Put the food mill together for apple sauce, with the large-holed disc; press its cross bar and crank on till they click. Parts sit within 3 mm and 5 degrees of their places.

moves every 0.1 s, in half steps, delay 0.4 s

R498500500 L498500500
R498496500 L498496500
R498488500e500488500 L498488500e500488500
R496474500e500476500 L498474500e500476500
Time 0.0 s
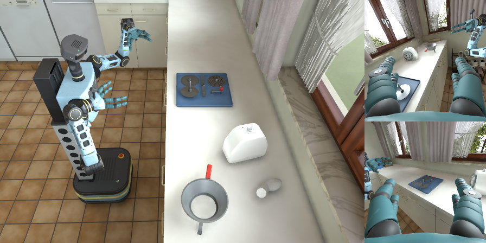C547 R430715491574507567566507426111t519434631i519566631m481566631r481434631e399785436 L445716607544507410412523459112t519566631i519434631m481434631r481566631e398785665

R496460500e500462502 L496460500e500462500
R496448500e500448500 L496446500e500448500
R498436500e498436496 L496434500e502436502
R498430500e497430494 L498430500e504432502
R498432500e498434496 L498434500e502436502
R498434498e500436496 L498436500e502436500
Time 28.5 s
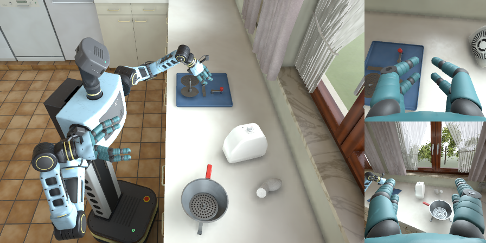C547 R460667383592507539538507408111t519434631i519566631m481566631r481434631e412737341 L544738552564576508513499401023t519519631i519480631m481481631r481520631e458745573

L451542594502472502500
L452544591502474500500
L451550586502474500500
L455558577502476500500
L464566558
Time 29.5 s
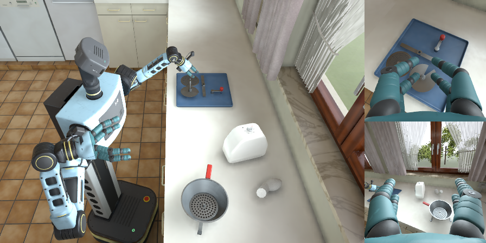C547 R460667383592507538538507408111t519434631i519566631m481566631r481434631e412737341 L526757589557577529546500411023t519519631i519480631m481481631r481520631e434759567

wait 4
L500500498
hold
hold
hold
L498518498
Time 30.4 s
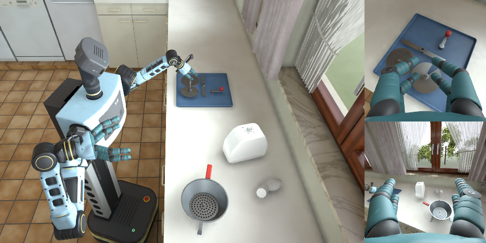C547 R460667383592507538538507408111t519434631i519566631m481566631r481434631e412737341 L525762590555577531548501412023t519519631i519480631m481481631r481520631e430760565

L497536495498500498500
L497552495
L496554497e480518476
L496548499e484516479
L498538500
L498524500
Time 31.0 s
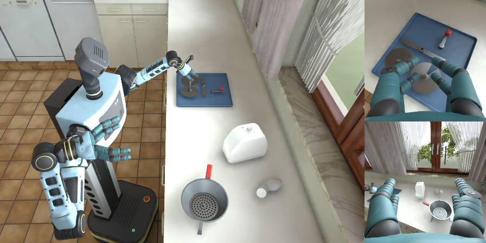C547 R460667383592507538538507408111t519434631i519566631m481566631r481434631e412737341 L525765590556577531548500413023t519519631i519480631m481481631r481520631e429761564

hold
hold
hold
hold
Lt500495500i500506500m500506500r500495500
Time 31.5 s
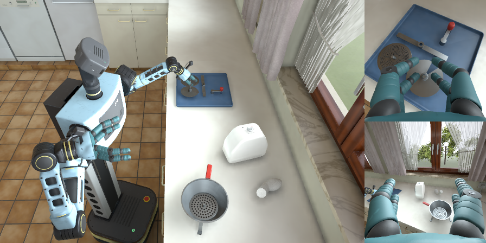C547 R460667383592507538538507408111t519434631i519566631m481566631r481434631e412737341 L525774590556577531548500413023t519519631i519480631m481481631r481520631e426763560

hold
Lt500495500i500506500m500506500
Lt500495500i500506500m500506500r500495500
Lt500495500i500506500m500506500r500495500
Lt500495500i500506500m500506500
Lt500495500i500506500m500501500r500500501
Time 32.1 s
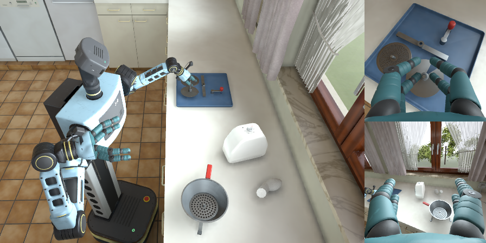C547 R460667383592507538538507408111t519434631i519566631m481566631r481434631e412737341 L525774590556577531548500412014t519515631i519485631m481485631r481516631e426764560

Lt500495500i500505500r500501500
Lt500497500i500502499m500503499r500498499
Lt500496498i500508496m500512496r500490496
Lt500495496i500511494m500514494r500487495
Lt500499499i500505498m500507497r500494498
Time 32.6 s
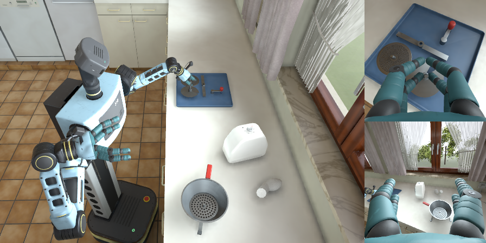C547 R460667383592507538538507408111t519434631i519566631m481566631r481434631e412737341 L525774590556577531548500412000t519508631i519493631m481489632r481513632e426764560

Li500504498r500494498
hold
Lt500498499
L498484500
L498460500
L506438491500504500500
L516432472500510500500i500503498
L528440450500518500500t500499499
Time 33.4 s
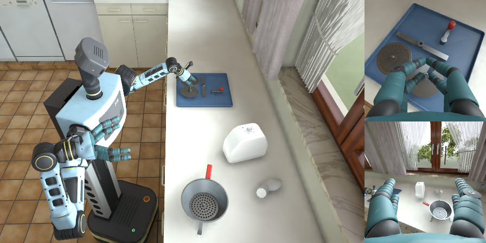C547 R460667383592507538538507408111t519434631i519566631m481566631r481434631e412737341 L525774590556577531548500412000t519507631i519495631m481491632r481513631e426764560

L538458428500524500500
L545470415500528500500i500503499
L545476405498532500500i500503499e542490512
L542476400498532500500t500498500i500504499e545490511
L538474397498534500500e547488509
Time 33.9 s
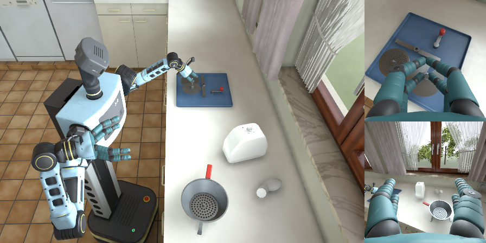C547 R460667383592507538538507408111t519434631i519566631m481566631r481434631e412737341 L528764585558577527543500410000t519508630i519494630m481491632r481513631e430761564

L533470390498534500500
L531466384498536500500
L527462373498538500500
L522458366498540498500
L515454360498542500500
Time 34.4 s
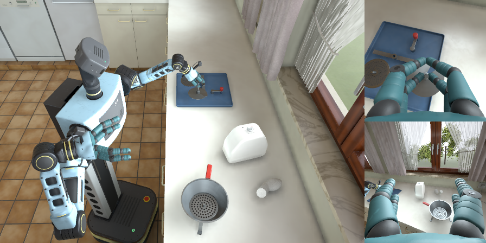C547 R460667383592507538538507408111t519434631i519566631m481566631r481434631e412737341 L537759566562577515524500403000t519508631i519495631m481491632r481513631e439758567

L509452359496542499500e573462510
L505450358496542499500e578456505
L501450358496542499500e581452501
L497450357498542500500e585448494
L493452358498542500500e587452482
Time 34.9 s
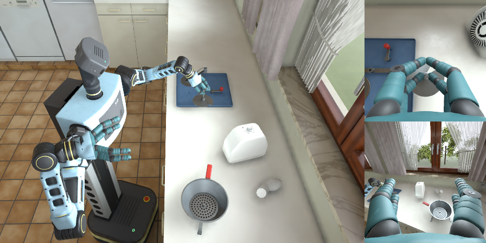C547 R460667383592507538538507408111t519434631i519566631m481566631r481434631e412737341 L543751540564577498498499400000t519508631i519495631m481491632r481513631e451752571

L489452357496542499500e588466464
L487454357496542501500e592484445
L487458355496540501500e592498426
L488462353496540501500e591502410
L487466349496540499500e585504398
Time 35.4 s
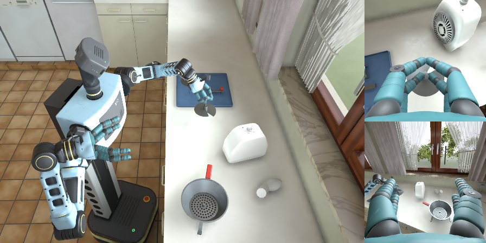C547 R460667383592507538538507408111t519434631i519566631m481566631r481434631e412736341 L543742511560577481471499404000t519508631i519495631m481491632r481513631e467742571

L487472347498540500500e578502393
L487478347498538500500e568498389
L489484347498536500500e558496389
L489488347496534499500e548492387
L489492347496532499500e540490388
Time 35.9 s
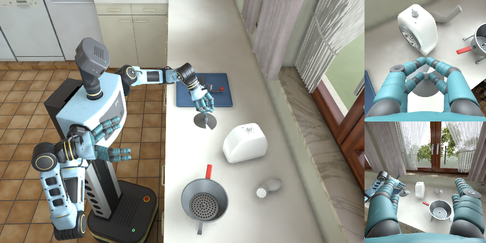C547 R460667383592507538538507408111t519434631i519566631m481566631r481434631e412736341 L542735482552578465447497415000t519508631i519495631m481491632r481513631e485741557

L489494345496530499500e534486386
L491498346498528500500e526484387
L491500346498526498500e518482385
L491502347498524498500
L489504347496522499500
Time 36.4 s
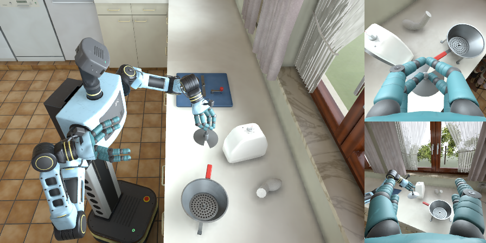C547 R460667382592507538538507408111t519434631i519566631m481566631r481434631e412736341 L540733452542578453429496429000t519508631i519495631m481491632r481513631e497740535

L487506349496520499500
L487510349496520499500
L484512350496518497500
L484516352498518498500e471462384
L481520354496516497500e462462383
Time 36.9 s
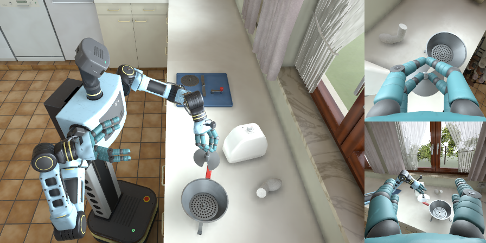C547 R460667382592507538538507408111t519434631i519566631m481566631r481434631e412736341 L539734421533578447419496442000t519508631i519495631m481491632r481513631e501735513

L484530375496514499500
L485544409
L489546449
L492532478498502498500
hold
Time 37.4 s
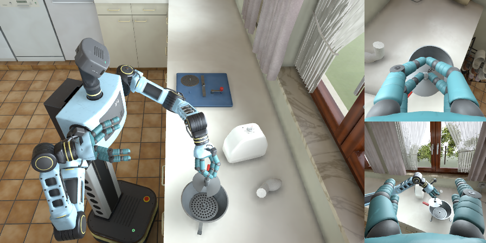C547 R460667382592507538538507408111t519434631i519566631m481566631r481434631e412736341 L537737391526578443412495452000t519508631i519495631m481491632r481513631e498727490

L496504499
hold
hold
hold
hold
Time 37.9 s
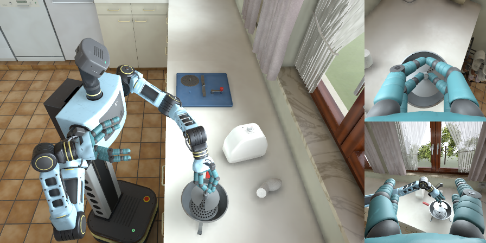C547 R460667382592507538538507408111t519434631i519566631m481566631r481434631e412736341 L536744382525577442411495455000t519508631i519495631m481491632r481513631e494726482

hold
hold
hold
L497496506
hold
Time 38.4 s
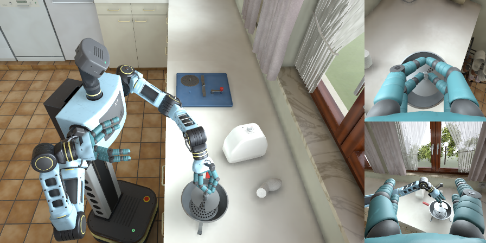C547 R460667382592507538538507408111t519434631i519566631m481566631r481434631e412736341 L536744382525577442411495455000t519508631i519495631m481491632r481513631e494726481

hold
hold
hold
L497524506502500500500
L497548506504500499500
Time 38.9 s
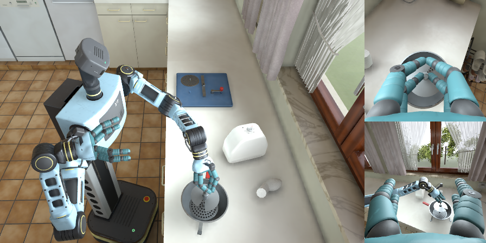C547 R460667382592507538538507408111t519434631i519566631m481566631r481434631e412736341 L536744382525577442411495455000t519508631i519495631m481491632r481513631e494726481

L497568506
L497570506504500499500
L497564506
L497550506
L497540504
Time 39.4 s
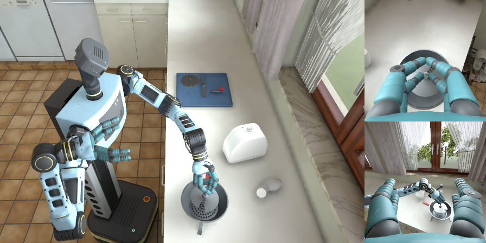C547 R460667382592507538538507408111t519434631i519566631m481566631r481434631e412736341 L535749382525578443411496455000t519508631i519495631m481491632r481513631e494727482

L499532504
L499530504
L499530504
L497522504
hold
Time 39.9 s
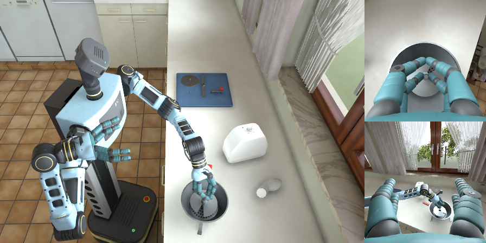C547 R460667382592507538538507408111t519434631i519566631m481566631r481434631e412736341 L535760382526579444411497455000t519508631i519495631m481491632r481513631e493732483

hold
hold
hold
Lt500498499
Lt500501499i500499499m500502498r500497498
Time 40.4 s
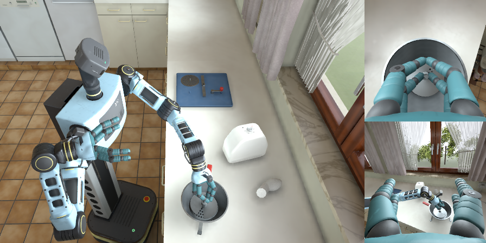C547 R460667382592507538538507408111t519434631i519566631m481566631r481434631e412736341 L535765382526579444411497455000t519508631i519495631m481491631r481513631e492735483

Lt500507500i500492500m500495499r500503499
Lt500511501i500487501m500491500r500506500
Li500488501m500490500r500507500
Lm500493500
Lt500502500m500497500r500502500
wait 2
